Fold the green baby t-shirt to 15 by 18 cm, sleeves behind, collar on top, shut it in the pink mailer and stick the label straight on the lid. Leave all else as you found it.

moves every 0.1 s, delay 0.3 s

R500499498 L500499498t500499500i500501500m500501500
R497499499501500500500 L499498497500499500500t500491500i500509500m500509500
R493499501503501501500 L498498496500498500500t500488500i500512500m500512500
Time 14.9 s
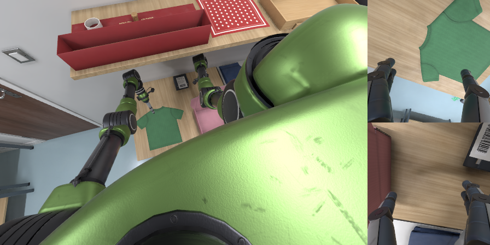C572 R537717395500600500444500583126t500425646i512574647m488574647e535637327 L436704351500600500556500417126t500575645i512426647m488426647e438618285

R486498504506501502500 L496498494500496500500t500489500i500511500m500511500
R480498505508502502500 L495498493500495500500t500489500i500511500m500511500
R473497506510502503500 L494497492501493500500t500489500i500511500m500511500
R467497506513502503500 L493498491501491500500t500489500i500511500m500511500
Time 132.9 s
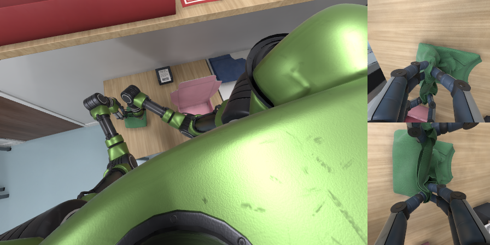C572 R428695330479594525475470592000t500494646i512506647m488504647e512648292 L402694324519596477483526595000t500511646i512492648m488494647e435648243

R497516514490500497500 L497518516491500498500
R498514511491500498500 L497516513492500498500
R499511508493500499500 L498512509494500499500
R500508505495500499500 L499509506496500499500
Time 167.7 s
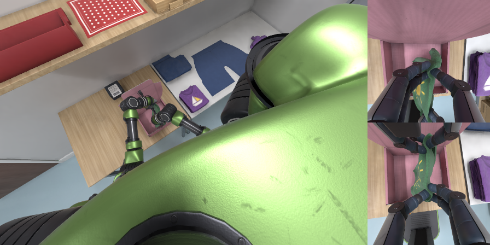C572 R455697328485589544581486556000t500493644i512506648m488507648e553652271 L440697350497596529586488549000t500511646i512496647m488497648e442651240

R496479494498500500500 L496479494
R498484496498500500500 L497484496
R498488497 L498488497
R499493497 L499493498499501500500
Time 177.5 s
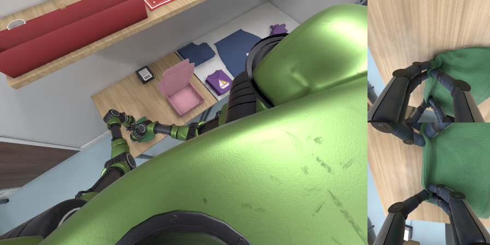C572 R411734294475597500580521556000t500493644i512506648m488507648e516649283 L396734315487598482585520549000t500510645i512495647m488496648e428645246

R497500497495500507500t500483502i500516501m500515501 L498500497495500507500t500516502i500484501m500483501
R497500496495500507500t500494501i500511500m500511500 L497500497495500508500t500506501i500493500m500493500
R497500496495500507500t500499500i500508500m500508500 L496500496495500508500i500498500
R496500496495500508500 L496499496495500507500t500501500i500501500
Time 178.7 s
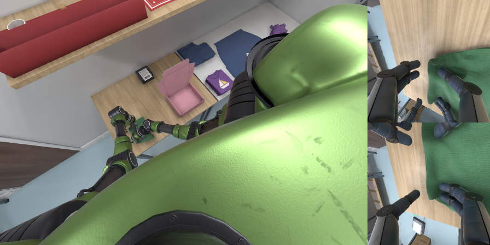C572 R407733291456589487574544551039t500474646i512529647m488529646e517650284 L392733312468589469579544544036t500527645i512475646m488474646e430645248

hold
Rm500498500
Rm500499500
hold
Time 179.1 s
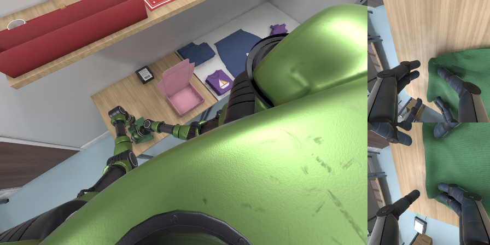C572 R406732290454588485573547550036t500474646i512527647m488527647e517650284 L391732312466588468578546543035t500527646i512475646m488474646e431645248

R500496499501500499500m500500499 L501496499
R500492500501500498500 L501492499501500499500
R500487499502500497500 L501487499502500497500
R501483499503500496500 L500483499503500495500
R501480499504500494500 L500479499504500494500
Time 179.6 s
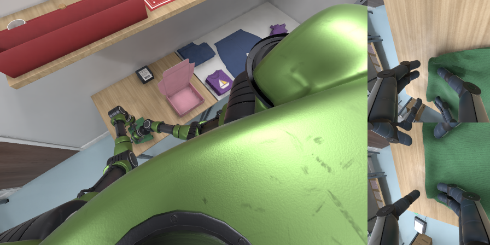C572 R406731290455588485573546551034t500474646i512525647m488525647e517650284 L391731312466588468578546543035t500526646i512475646m488474646e431645248

R501477499505500493500 L500476499505500493500
R501476500506500492500 L501476499506500492500
R502477500506500492500 L503478500505500492500
R504479502505500493500 L504480502505500493500
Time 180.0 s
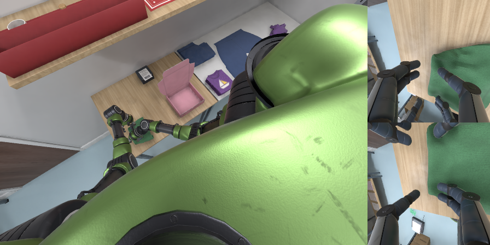C572 R406725290460591489575540552034t500474646i512525647m488525646e519650283 L391725312471592472580539545035t500526646i512475646m488474646e431646245

R507480503505500493500 L506480505504500493500
R511481505505500493500 L508481507504500493500
R513482506505500493500 L511481509504500493500
R516483507504500493500 L514482511505500494500
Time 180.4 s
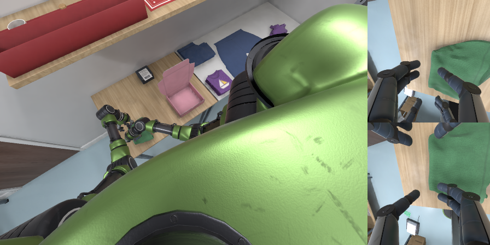C572 R407718291468595495579529555034t500474646i512525647m488525646e520650282 L392718313480596478584528547035t500526646i512475646m488474646e431647242

R518483509505500493500 L516483512505500494500
R521484510505500493500 L518485514505500493500
R523485511505500493500 L519486516505500493500
R525487512505500493500 L521487518505500493500
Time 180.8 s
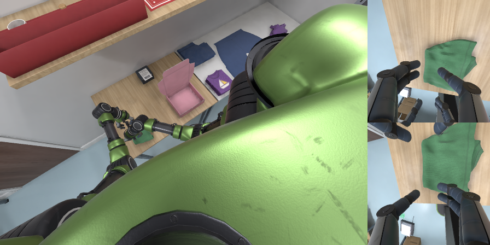C572 R412711293477597500581519556034t500474646i512525647m488525646e522651281 L396711316488598484586518548035t500526646i512475646m488474646e431647242

R526488513505500493500 L523488519504500493500
R526491513504500494500 L522490519504500494500
R523492512503500495500 L520492517504500494500
R519495509503500496500 L516494513
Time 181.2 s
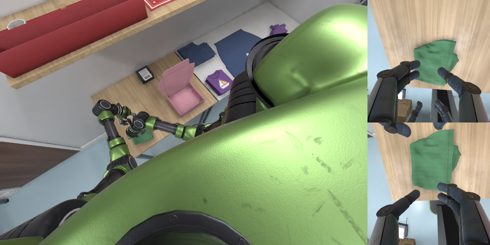C572 R420706298485599507582509557034t500474646i512525647m488525646e526651281 L403707322497599489587508549035t500526646i512475646m488474646e431647243

R515496506503500496500 L512496509502500497500
R509498504 L507497505
L504499502501499499500
hold
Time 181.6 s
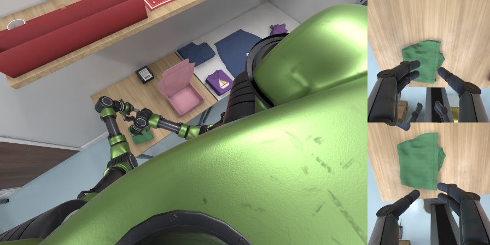C572 R427704301490599510582503557034t500474646i512525647m488525646e529652280 L409704328502600493587501549035t500526646i512475646m488474646e431646246

hold
hold
hold
R501503499e499504500 L501503499e499504501
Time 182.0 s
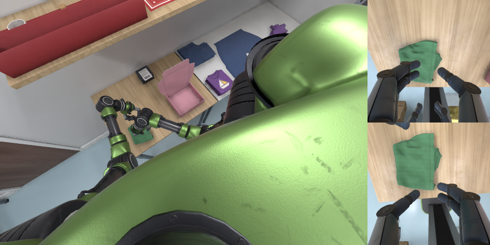C572 R429704303492599512582500557034t500474646i512525647m488525646e530652279 L411704329504600494587499550035t500526646i512475646m488474646e431646246

R501511499e500512500 L501511499e499511501
R501521499e500520500 L501521499e499519501
R501528499e500524500 L500528500e499523502
R501529499e499525500 L500529500e499524502
R500527500e499525500 L500527500e499524501
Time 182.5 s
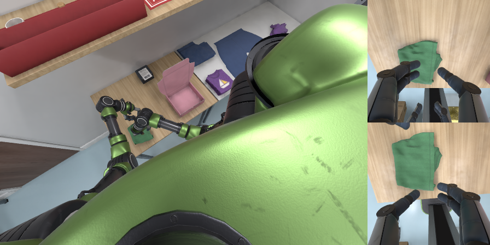C571 R431706304492599512582500557034t500474646i512525647m488525646e532654280 L413706330504600494587499550035t500526646i512475646m488474646e433648247

R500524499e499525500 L501524499e499525501
R501521499e499525500 L501520499e499525501
R501513499e499521500 L501513499e499521501
hold
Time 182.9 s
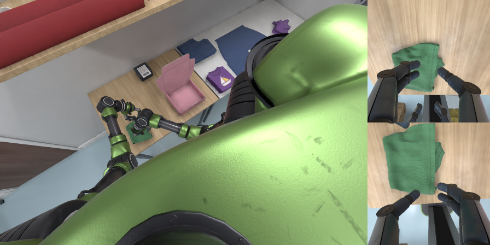C571 R429706304493599512582499558034t500474646i512525647m488525646e530652281 L410706330504600494586499550035t500526646i512475646m488474646e431646247

hold
hold
hold
hold
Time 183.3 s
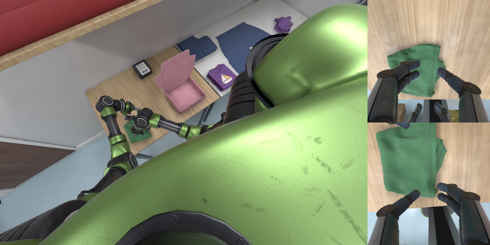C572 R434704304492599512583500556034t500474646i512525647m488525646e535652279 L416704331504600494587499549035t500526646i512475646m488474646e435646247

B500505500
B502517500
B504532499
B505543499
B504547500
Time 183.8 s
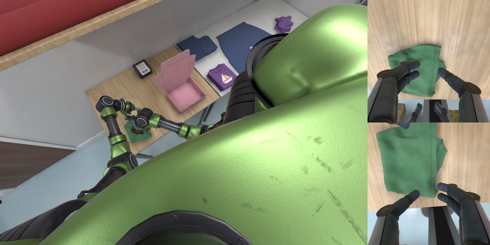C572 R434704303492599512583500556034t500474646i512525647m488525646e534652279 L415704331504600494587500549035t500526646i512475646m488474646e435646247

B504542500
B503529500
B501512500
hold
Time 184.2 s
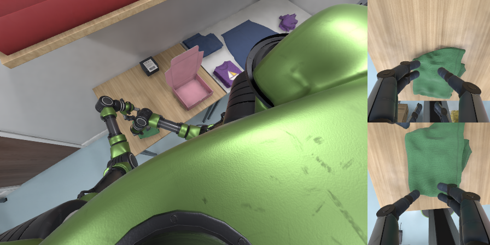C572 R429706295493599512582499557034t500474646i512525647m488525646e533654274 L410706322504600494587499550035t500526646i512475646m488474646e434648240

hold
R502500500
hold
hold
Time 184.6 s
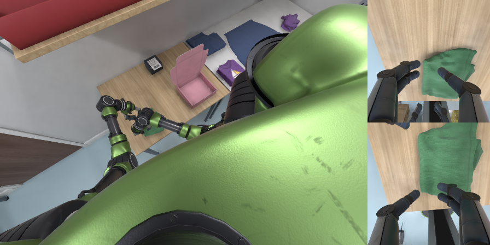C572 R432703304493599512582499557034t500474646i512525647m488525646e534651281 L413703331504600494587499550035t500526646i512475646m488474646e434645248

hold
hold
hold
hold
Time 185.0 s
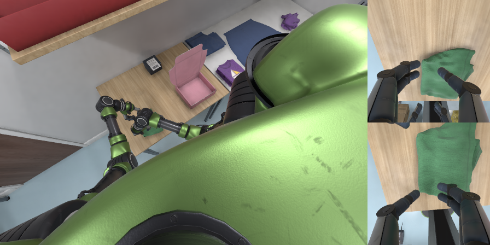C571 R432706301493599512582499557034t500474646i512525647m488525646e533654279 L413706328504600494586499550035t500526646i512475646m488474646e434648245

R500500499500500499500 L501500499500500499500
R498502498501501498500 L500502497501501498500
R496503497501502497500 L500503495502502497500
R496504497502502496500 L501505493502502496500
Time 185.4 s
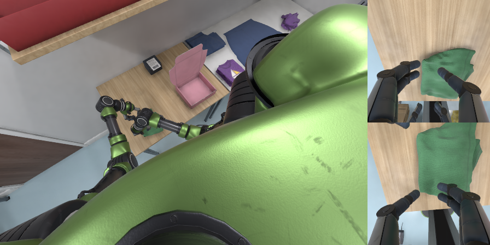C571 R432706302492599512582500557034t500474646i512525647m488525646e533654279 L413706328504600494587500550035t500526646i512475646m488474646e434648245

R496506496502503495500 L501506492502503495500
R496508496503503494500 L502507491502503494500
R494508495503504494500 L502508490503504493500
R494507495503503493500 L501508490503503493500
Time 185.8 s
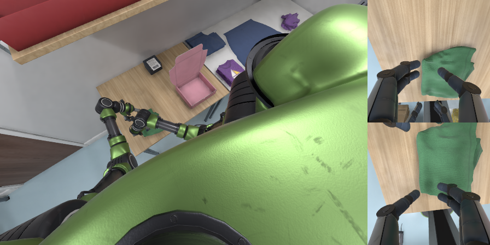C571 R431707301497599513583495556034t500474646i512525647m488525646e531654279 L414707327508600496587495548035t500526646i512475646m488474646e434648244

R494507495502503494500 L501507491503503493500
R495505496502503495500 L501506492502503494500
R497504497502502496500 L501504494502502496500
R498503498 L501503496501502497500
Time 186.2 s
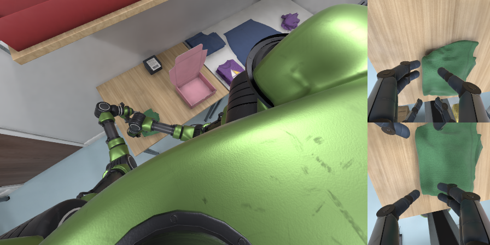C571 R429710300504599516584488552034t500474646i512525647m488525646e526653280 L414710324515599498589487545035t500526646i512475646m488474646e433649242

R500502499501501499500
hold
hold
hold
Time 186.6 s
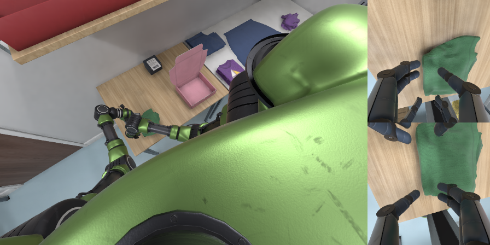C572 R426709300511598518585482549034t500474646i512525647m488525646e520650281 L413709324521598500589480541035t500526646i512475646m488474646e430646243

R501501499 L501501499
R501503499 L501504499
R501506499 L501507499
R500509499 L501509499
R500512499 L500511499
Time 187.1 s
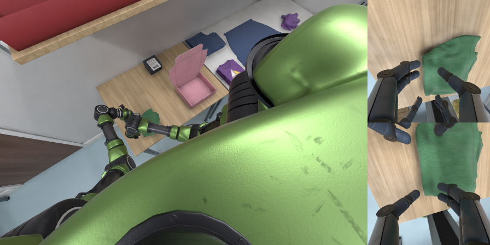C571 R428712299511598519585481549034t500474646i512525647m488525646e522652280 L414712322522598500589480541035t500526646i512475646m488474646e432649242

R500514499500500500500 L500513499
R500513499 L500513499
R500511499 L500512499
R500508500 L500509499
